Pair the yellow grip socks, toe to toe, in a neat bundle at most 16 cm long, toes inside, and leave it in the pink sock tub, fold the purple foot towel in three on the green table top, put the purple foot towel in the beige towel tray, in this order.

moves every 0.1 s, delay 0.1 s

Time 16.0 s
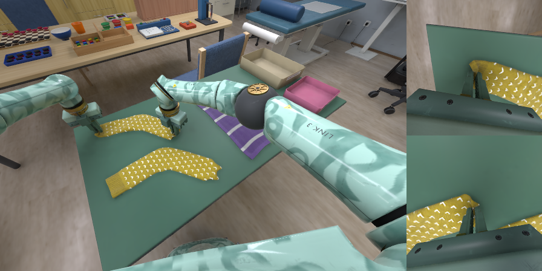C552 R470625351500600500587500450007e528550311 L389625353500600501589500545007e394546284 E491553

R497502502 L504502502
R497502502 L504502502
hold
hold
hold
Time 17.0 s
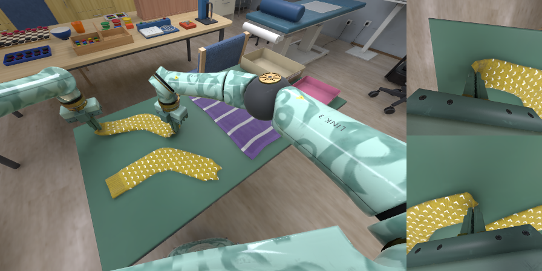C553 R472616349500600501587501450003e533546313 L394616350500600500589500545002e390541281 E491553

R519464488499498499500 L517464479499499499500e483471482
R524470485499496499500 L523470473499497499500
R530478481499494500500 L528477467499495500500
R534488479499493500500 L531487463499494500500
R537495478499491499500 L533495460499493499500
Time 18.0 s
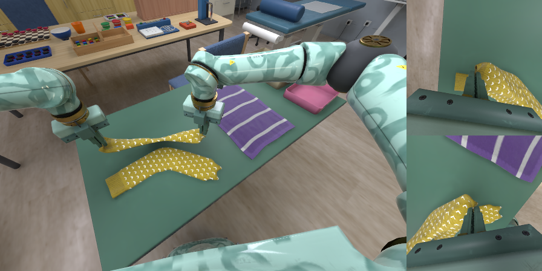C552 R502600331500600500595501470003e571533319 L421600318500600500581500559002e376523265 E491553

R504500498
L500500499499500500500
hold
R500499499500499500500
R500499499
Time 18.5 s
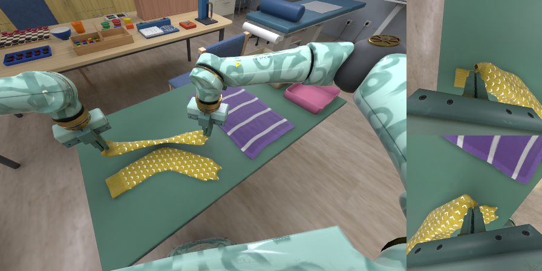C553 R504600330500600500596500471003e574532318 L422600315500600500580500560002e375523264 E491553

hold
hold
R502505494 L502505495500499500500
R504513486500501500500 L503513486
R505519479500502500500 L504519478500499500500
R505523475500503500500 L505523474500498500500
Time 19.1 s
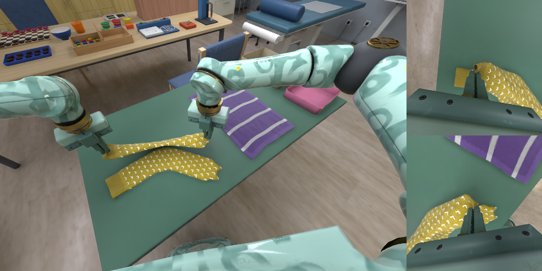C553 R505604327500600500596500471003e576535318 L423604312500600500579500561002e374525262 E491553

R505524474e506520498 L505525473
R506526473499502500500 L505525473500499500500
R506524475499502500500 L505524475500499500500
R505522478 L504522478
R505520482500501500500 L502520482500499500500
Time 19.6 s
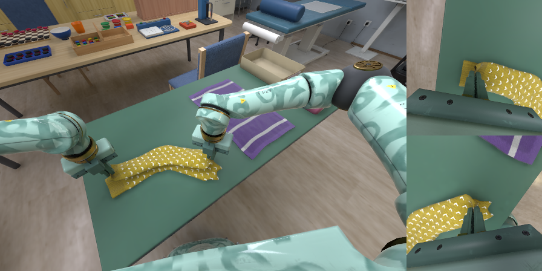C552 R507615314500600500594500467003e578543317 L425615299500600500578500563002e372530259 E491553

R504517487500501500512 L501517486500499500513
R503511491 L501511491e500503500
R502503495500500500519 L500502495500500500523
R502497498 L499496498
R503494499500500500505 L498494498500500500505
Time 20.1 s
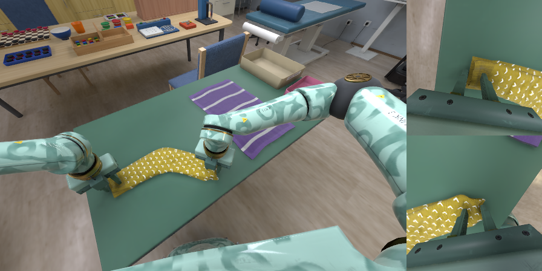C553 R509623308500600500594500466032e579548316 L426622293500600500577500563031e371534258 E491553

R502491500 L499492499
R500489500500500500509 L500489500500500500509
R499482500 L501482500
R498474500500500500506 L502474500500500500507
R498471500 L502471501
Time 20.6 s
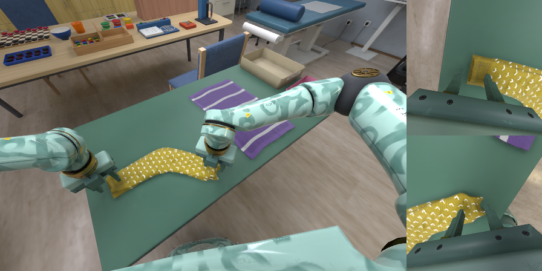C553 R509617308500600500594500466046e580545316 L426617293500600500577500563045e370531256 E491553

R498474499 L502474501
R499483499 L502483501
R499492500 L501492500
hold
R500500500
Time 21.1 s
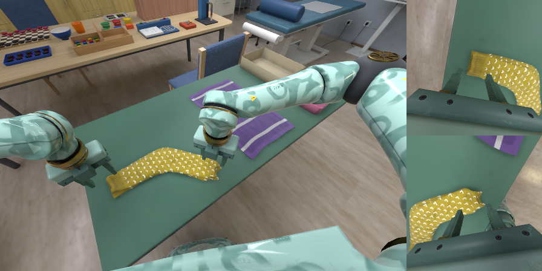C552 R509606308500600500594500466052e580538317 L426606293500600500577500563052e370526255 E491553

hold
hold
R500508500501500502500 L500508500501501498500
R499517500502500504503 L500517500502501497497
R498525500502500505500 L500525501504502495500
R498530500502500506500 L500530501505502494500
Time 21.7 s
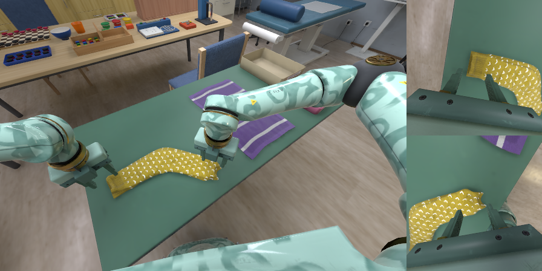C552 R508610308497600501594503466055e581541317 L426610293502600501578497563051e369528254 E491553

R499528501502500506500 L500529500504502495500
R499524500502500505500 L500524500503501497500
R499518500 L500518500
R499513500501500501486 L500513500501500500488
R498507501 L502507501
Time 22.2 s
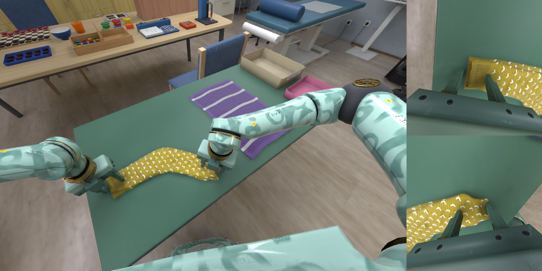C552 R508624309489599504593512466055e583550314 L427623294510599507579488560049e368536252 E491553

R495505502500500500486 L506507504501500499480
R492505503 L508506507
R491504504500501501490 L508506508501500498490
R490504504500501501490 L507506508501500498490
R492503503500500500492 L505506505500500499492
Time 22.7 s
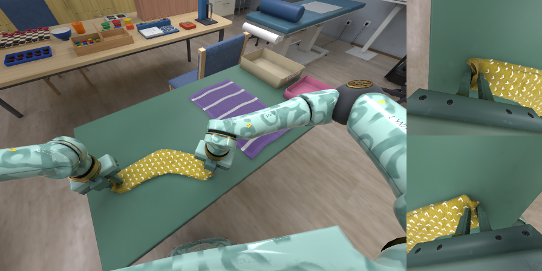C552 R505625310489599505593512466018e580551315 L429624296509599507579488560015e370537256 E491553

R492503503500500500491 L505506504500500500492
R494504503499500500495 L504506504
R496504502 L503506503
hold
R499504501500500500500
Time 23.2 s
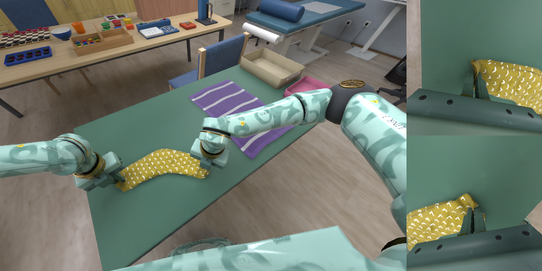C552 R502624311489599504593512466004e578551316 L431624298510599508579488559006e371537258 E491553

L500506500
R500504501500500500490
hold
hold
R494495502499498500500
R487485504498496500500
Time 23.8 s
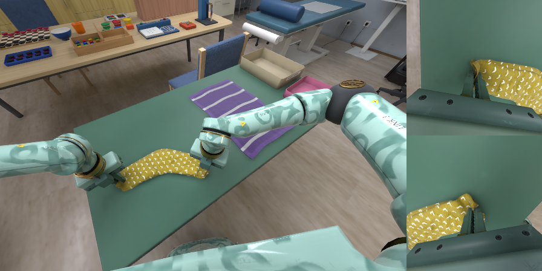C552 R502624311488599505593513466004e578551316 L431624298510599508579487559006e371537258 E491553

R481476506497493500500
R478471506497491500500e482485506
R473471505498490500500e476486506 Le502499504
R468477505499488500500
R464485504500487500500
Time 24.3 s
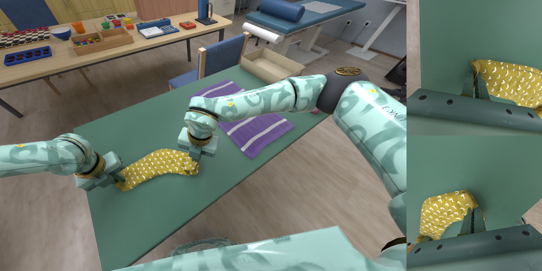C552 R492613313488599499597512477004e570545318 L431624298510599508579487559006e371536258 E491553

R461492503501486500500
R460497502501486500500
R461501502502486501500
R466507502502487501500
R470514500502489501500
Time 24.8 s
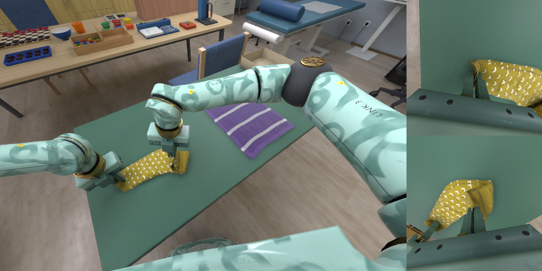C552 R470609315489599497599512505004e546542318 L431624298510599508579487559006e371536258 E491553

R477519499501491501500
R482521498501492501500
R486521498501494501500
R488518499501495501512
R491510499500497503500
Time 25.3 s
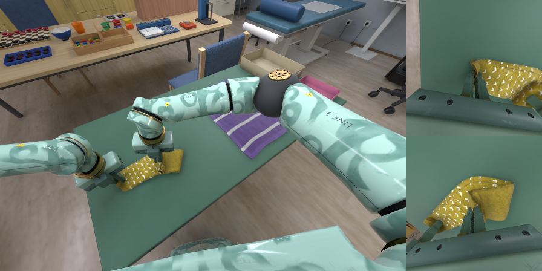C552 R460618314488599497598512518004e537546315 L431624297510599508579487559006e371536258 E491553

R493501499500499505519
R493496499499500506500
R492493499498500507500
R491490498499500505500
R492485498
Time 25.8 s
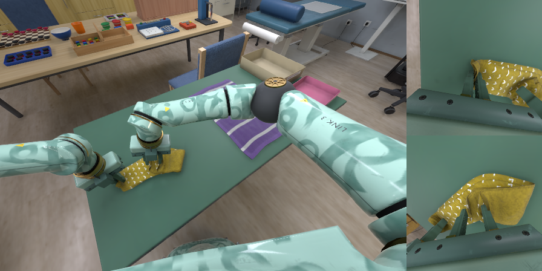C552 R455618313479598495595522521032e538549315 L431624298510599508579487559006e371536258 E491553

R502475500500500498500e501486502
R516468503501500495510
R532472507501500494500
R544482510501500494511
R552489512501500494500
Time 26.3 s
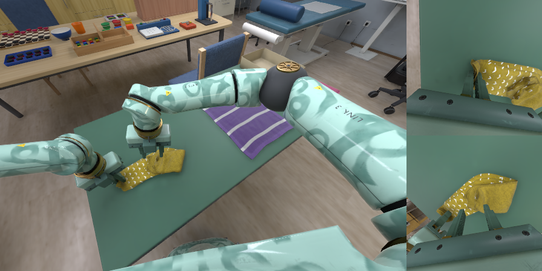C552 R461607314483599497596517521042e541541317 L431624298510599508579487559006e371536258 E491553

R555493512501500494511
R556495512500500494500
R555496512500500494510e543491500
R554496512501500494500
R552496512501500494506
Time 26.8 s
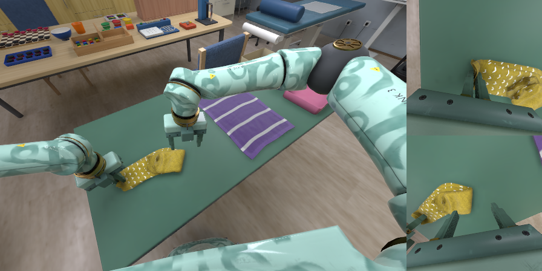C552 R489602320492600499597508521074e564534320 L431624298510599508579487559006e371536258 E491553

R544497509500500495500
R535497508500500496500
R520499505
R507500502
R501500500500500499500
